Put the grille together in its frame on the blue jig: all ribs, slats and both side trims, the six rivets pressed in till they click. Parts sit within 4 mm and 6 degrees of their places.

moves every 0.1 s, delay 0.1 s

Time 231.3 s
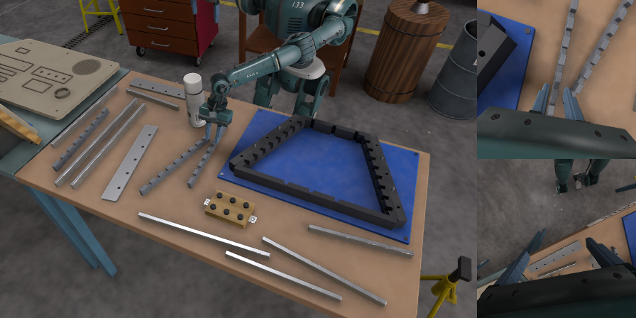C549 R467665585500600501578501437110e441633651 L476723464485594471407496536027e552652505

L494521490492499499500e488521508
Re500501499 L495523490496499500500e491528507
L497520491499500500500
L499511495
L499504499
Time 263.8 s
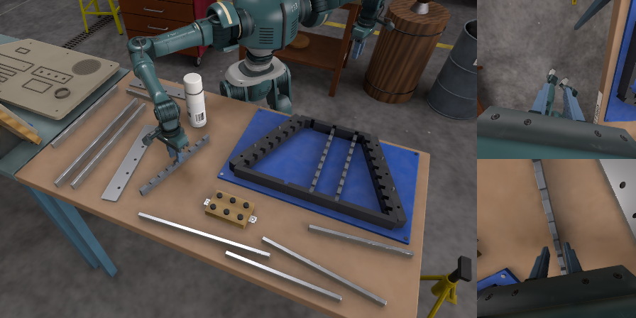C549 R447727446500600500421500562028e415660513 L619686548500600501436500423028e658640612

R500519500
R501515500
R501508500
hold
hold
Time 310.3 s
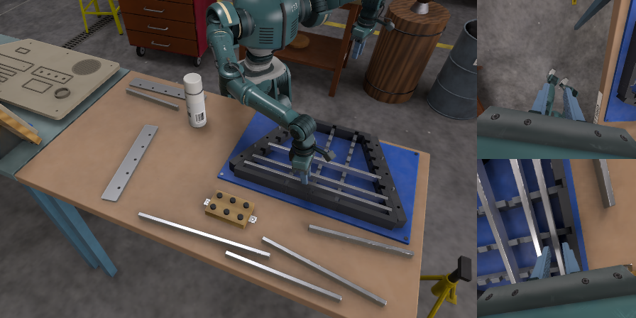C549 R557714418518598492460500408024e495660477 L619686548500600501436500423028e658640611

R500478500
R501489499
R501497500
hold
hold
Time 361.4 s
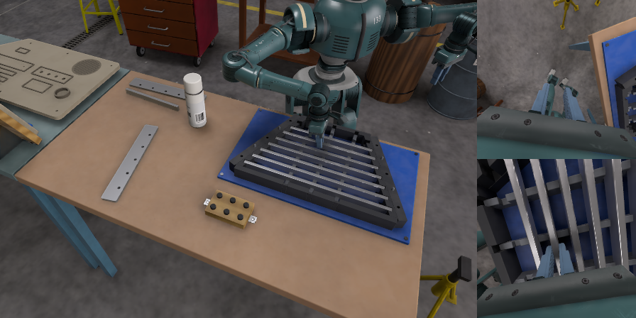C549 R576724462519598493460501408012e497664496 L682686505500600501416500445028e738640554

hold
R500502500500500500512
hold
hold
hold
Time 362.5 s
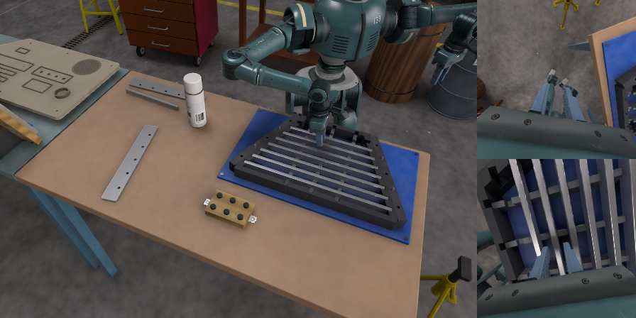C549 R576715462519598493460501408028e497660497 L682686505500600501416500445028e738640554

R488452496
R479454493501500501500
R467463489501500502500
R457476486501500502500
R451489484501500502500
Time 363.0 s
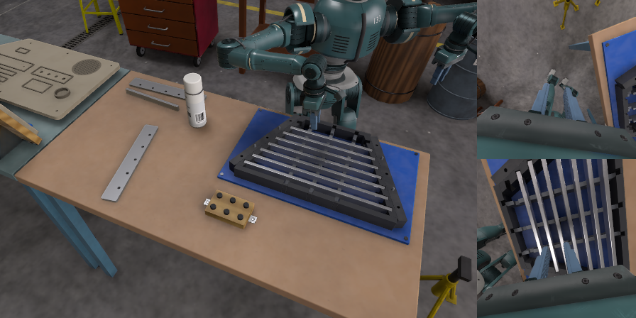C549 R561694457517598494460501408028e492654503 L682686505500600501416500445028e738640554

R448497483501501503500
R448501483501501503500
R448501483501500503500
R448500483501500503500
R448500483501500503500e495499509
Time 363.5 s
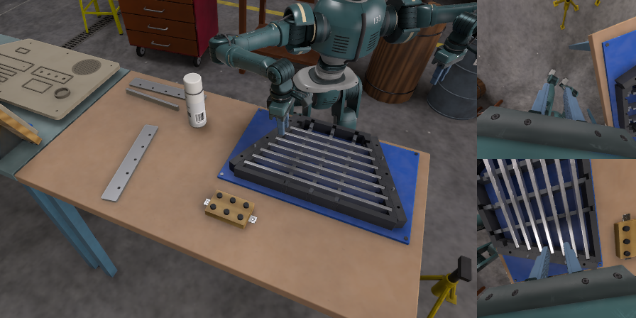C549 R533693447512599496459501409028e486656511 L682686505500600501416500445028e738640554

R448501483501500503500e497497506
R448500483501501503500
R447500485501501503500
R447501487501500503500
R446501490501500503500
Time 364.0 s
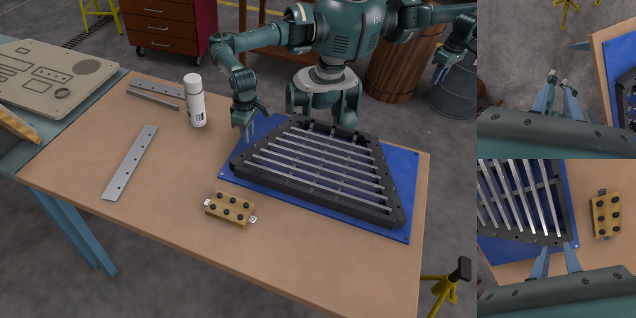C549 R503693438508600498459501409028e486655512 L682686505500600501416500445028e738640554

R446500494501500503500
R446500498500500504500
R446500503501500504500
R446500509501501504500
R448500514501501504500
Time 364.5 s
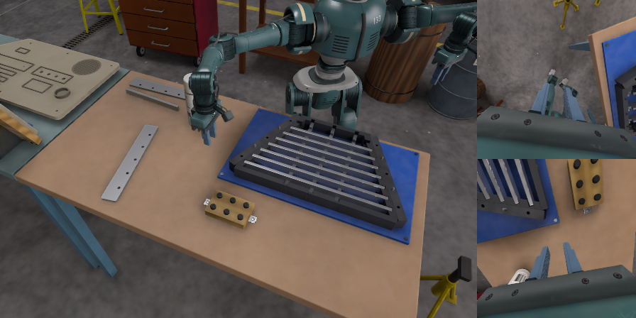C549 R474693438502600500458501409028e486654511 L682686505500600501416500445028e738640554

R450500521501500504500
R453500527501500504500
R456500533501500504500
R460500536502500503500
R464500540502501503500
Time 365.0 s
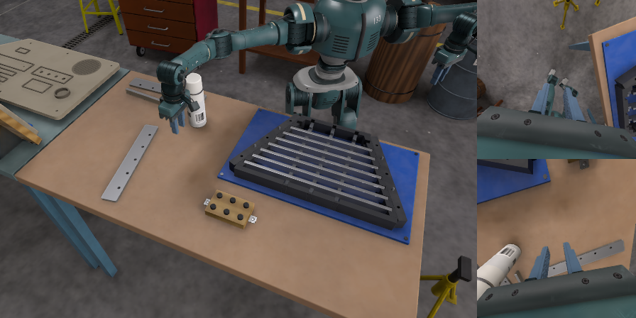C549 R448693454496600502458500409028e482655519 L682686505500600501416500445028e738640554

R468500543501501503500
R471499546501500503500
R474499548501500503500
R477500548501500502500
R478501550501501502500e495512534 Le500500500
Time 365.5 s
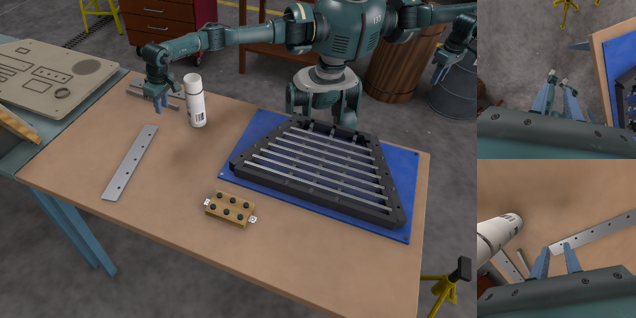C549 R432693479491600504457500410028e476659538 L682686505500600501416500445028e738640554

R479500550502501502500
R480500549502500502500
R479500550502500503500
R479500550e501499533
R479500550501500502500e502491534
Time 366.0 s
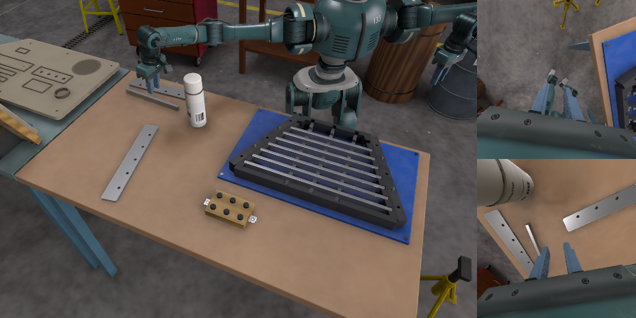C549 R420693507487599506457500410028e475663556 L682686505500600501416500445028e738640554

R479501550501500503500e504486534 Le500500500
R479507547501501503500e504489530
R478517544501501502500
R480530536501500502500
R482540527
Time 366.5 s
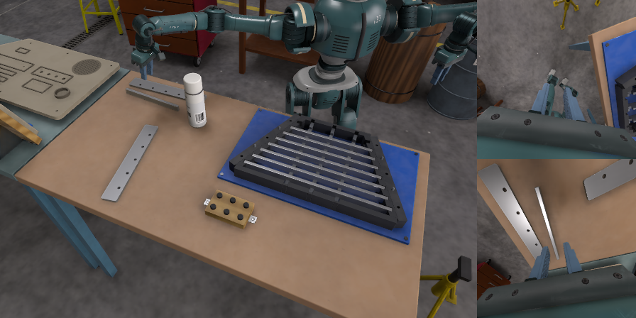C549 R408701532483598508456500410028e478660571 L682686505500600501416500445028e738640554

R486545519
R489544512e501517499
R492535507
R495524503
R498513501
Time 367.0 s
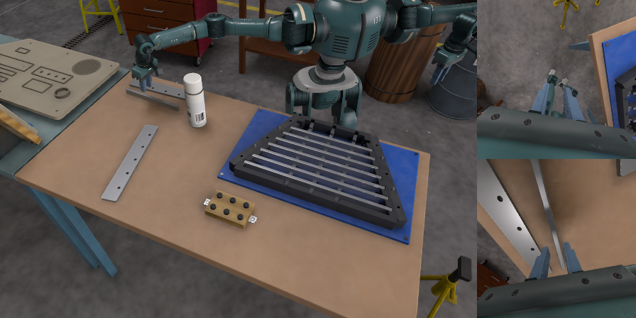C549 R402721538482598508456499410028e478667571 L682686505500600501416500445028e738640554

hold
hold
hold
hold
R498511501
R496522502
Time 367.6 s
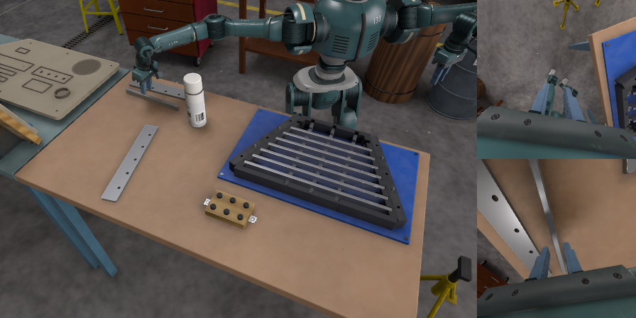C549 R402724538482598508456499410028e478668570 L682686505500600501416500445028e738640554

R496525502
R497522502
R498513501
R499504500
hold
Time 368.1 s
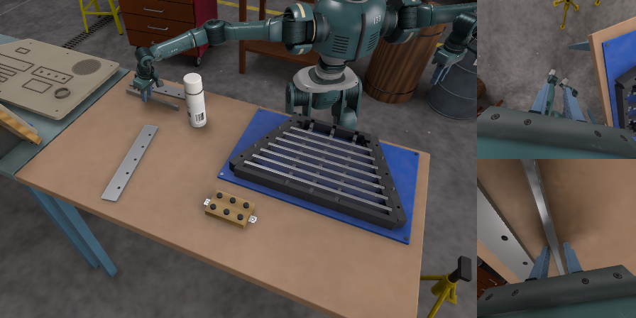C549 R400733539482598508456499410028e477670567 L682686505500600501416500445028e738640554

R500500501501500500472
hold
R500500500
hold
hold
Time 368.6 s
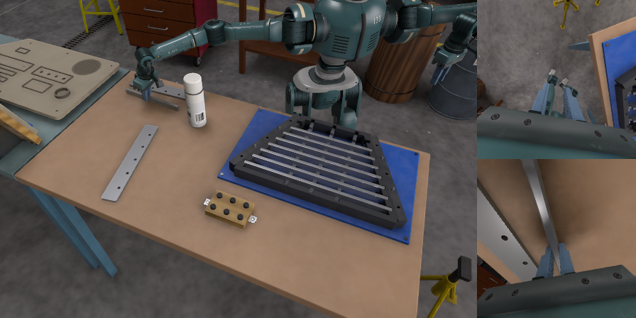C549 R400733539482598509456500410011e477670567 L682686505500600501416500445028e738640554

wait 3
R500489500
R501475499
R502463497e499488504
R503456491e499488500
R506458477
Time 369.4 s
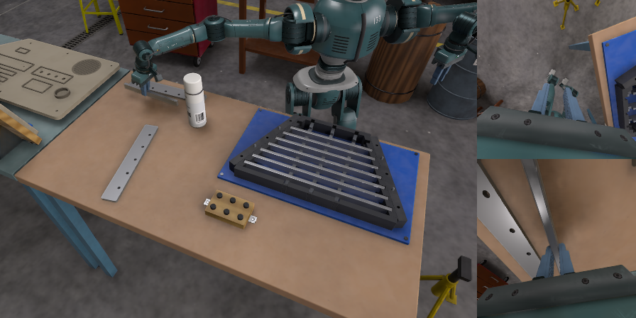C549 R401721538482598509456500410011e477665568 L682686505500600501416500445028e738640554

R509467463
R512481453
R514492449
R515498447500499500500e497500471
R515500447e498501468
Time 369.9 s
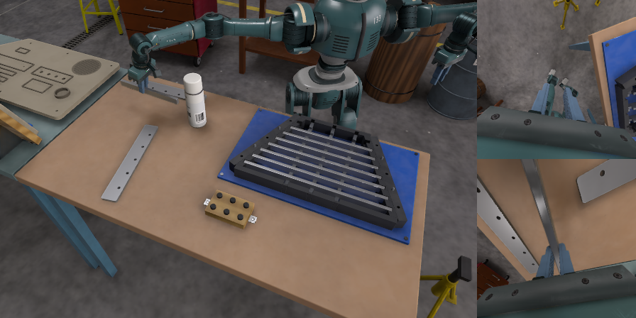C549 R407709515482598509456500410011e475661556 L682686505500600501416500445028e738640554

R515500446e499497465
R515500447e501496462
R514500448500499500500
R515500448
R518500448
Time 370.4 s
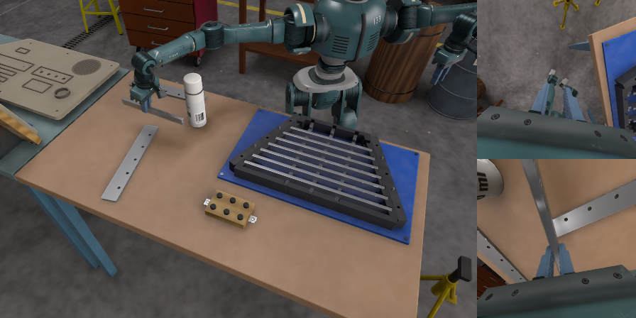C549 R416709486482598509458501409011e477659534 L682686505500600501416500445028e738641554

R522500450
R527499453499499501500
R531499456
R537500461500499500500
R543500465e507498487
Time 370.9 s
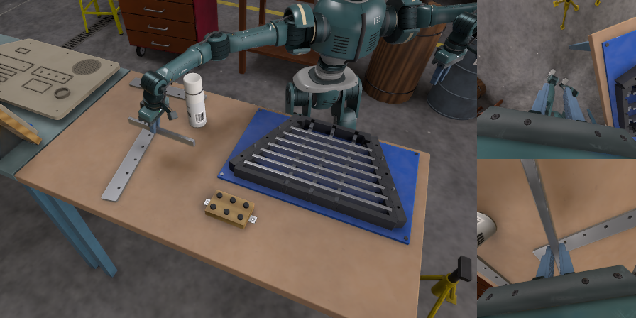C549 R431709460481598508458500409011e482659517 L682686505500600501416500445028e738641554

R546500472e503497495
R550500479e501498499
R552500486
R553499491
R555499497
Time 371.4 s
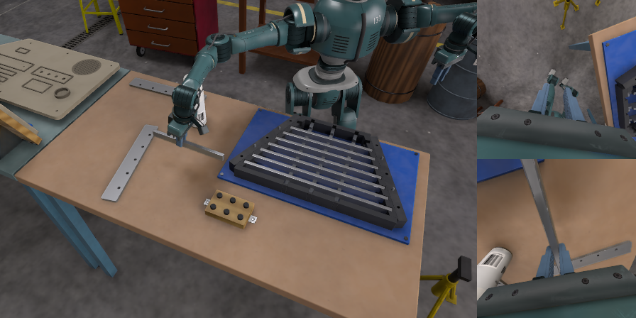C549 R458709448481598509459500409011e483658517 L682686505500600501416500445028e738640554

R555500501
R554500504500499499500
R555499507
R555499510
R554500512
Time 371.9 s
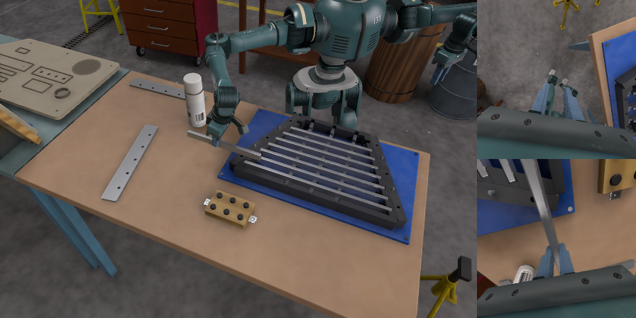C549 R489709450481598508460500408011e482659518 L682686505500600501416500445028e738640554

R553500514
R553500515
R553500516e505496489 Le500500500
R553500516
R553499516
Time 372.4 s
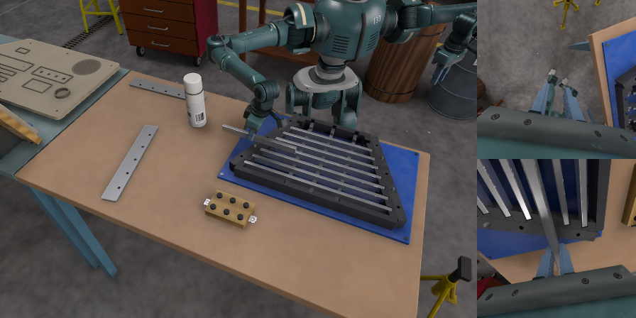C549 R518709458481598508460500408011e484658513 L682686505500600501416500445028e738640554

R553500516
R554500516
R554500517
R553500517e524497471
R553500516e527496470
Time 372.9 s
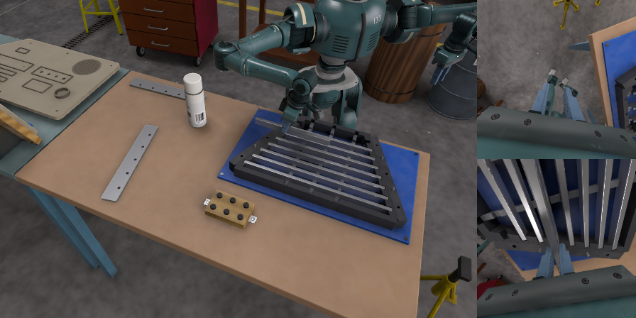C549 R548709468481598509460500408011e494658499 L682686505500600501416500445028e738640554

R553500516e532496469
R553501516e534498470
R551504516e539502471
R545508515e536506476
R532513510e527506484
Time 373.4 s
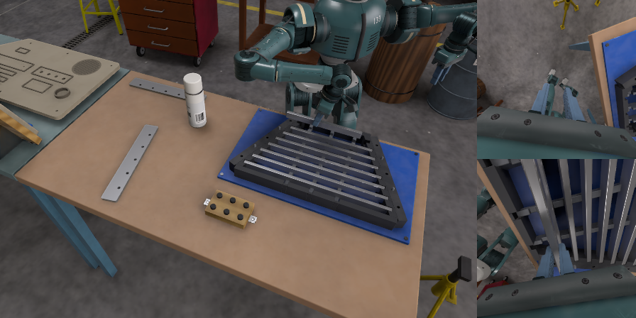C549 R576710477481598509460500408011e514658483 L682686505500600501416500445028e738640554

R518516505
R507510502
R501504501
R500500500
hold
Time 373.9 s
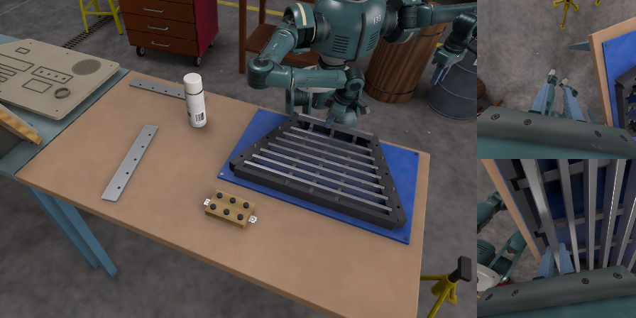C549 R583715480481598509460500409011e518660481 L682686505500600501416500445028e738640554

hold
R501506500
R501513500499499500500
R501512500
R500508500500500500500
R498505500
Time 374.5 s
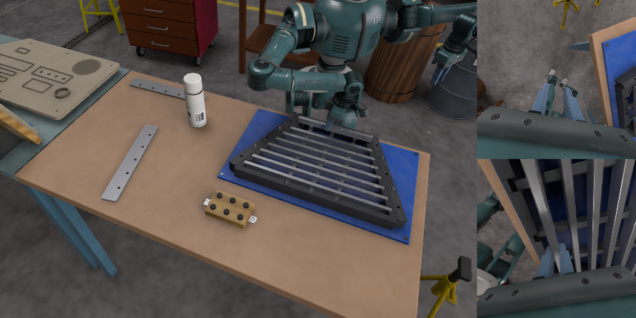C549 R583719480481598508460500408011e519662481 L682686505500600501416500445028e738640554

R497504501500500500500
R499503501
R500503500500501500500
R500505500
R501507500500500500500
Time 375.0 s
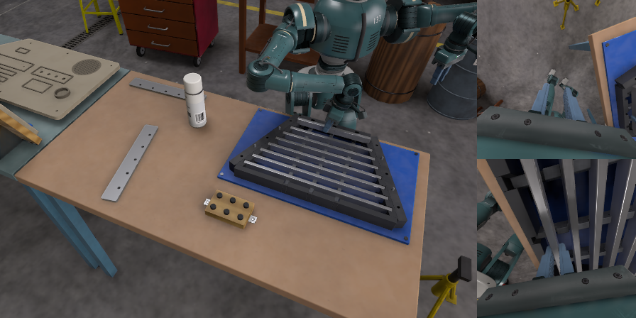C549 R583721480481598508460500408011e518663481 L682686505500600501416500445028e738640554

R501510500
R500511500
R500507500
hold
hold
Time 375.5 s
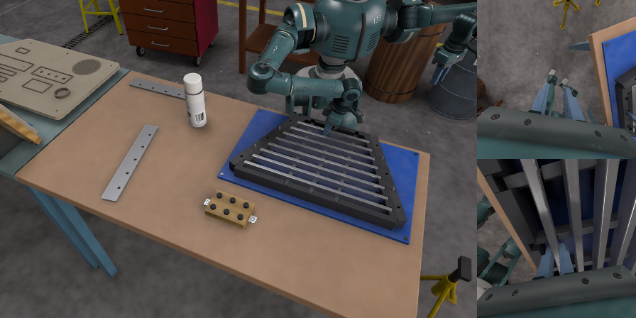C549 R583725480481598508460500408011e519665481 L682686505500600501416500445028e738640554

R500502500500500500512
hold
hold
hold
hold
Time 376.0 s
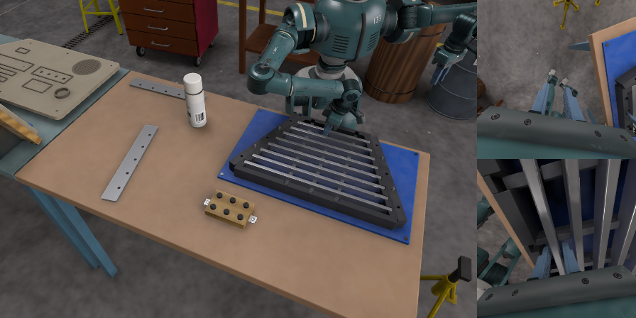C549 R583726480481598508460500408023e519665481 L682686505500600501416500445028e738640554

hold
R500488500
R498477500
R489469499
R478467498500500499540
R463476497500500499540
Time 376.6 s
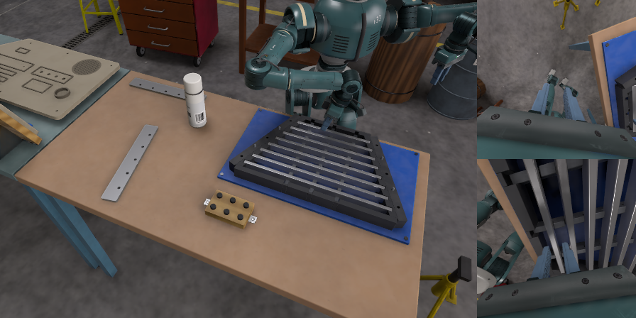C549 R578714479482598508460500408025e513660484 L682686505500600501416500445028e738640554

R451488496500500499540
R447496495499499499538
R447499495
R447500495500500499500
R446500495500500499500
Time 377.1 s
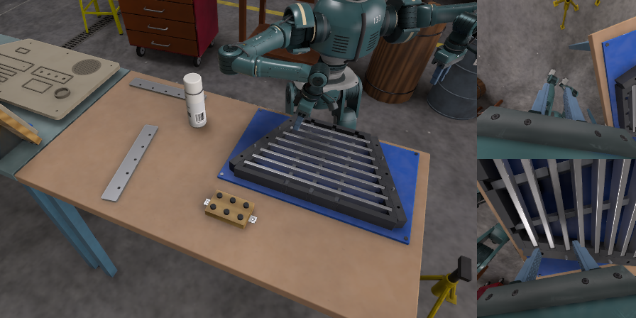C549 R550710476484599507461500408070e490659504 L682686505500600501416500445028e738640554

R446500495499500499500
R447500495
R447500496500499499500
R447500496
R447500496499500499500
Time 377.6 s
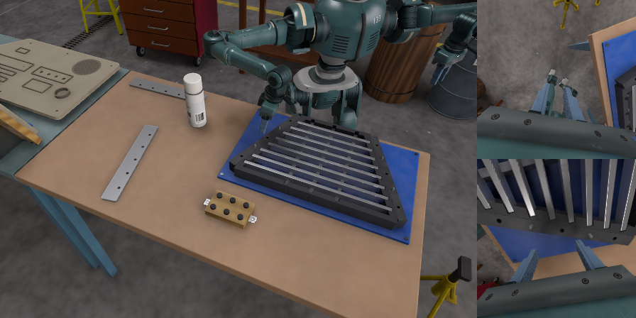C549 R520710474487599506461500408072e479659527 L682686505500600501416500445028e738640554

R446500495499500499500
R447500495
R448500495499499499500e495502520
R447500496e496503517
R447500497499500499500e497502512
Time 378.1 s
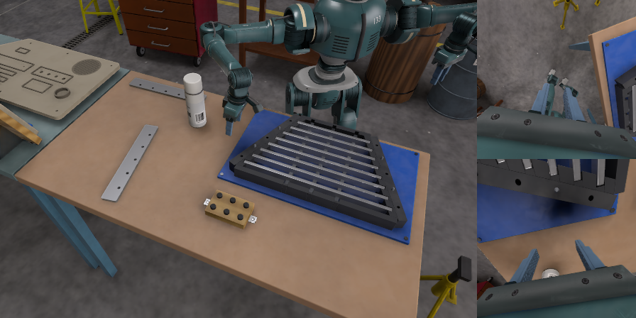C549 R491710471490599504462500408072e476659541 L682686505500600501417500445028e738641554

R447500498e498500508
R447500499500500499500e498500505
R448500500499499499500e499500502
R447500502499499499500e500500500
R447500505e500500497
